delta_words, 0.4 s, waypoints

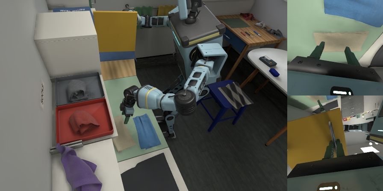R -39 622 1085, 24 18 -95, 97 0 24, 10. L -30 918 608, -17 97 -16, 25 -11 -96, 66. Base. Camera 1012, 7 75 66, 100 -10 0

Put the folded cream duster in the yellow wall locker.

R left 2 up 1 near 1 tipaway 0 close 10 L left 19 down 55 near 43 tipaway 7 ccw 10 tipright 3 B500500500
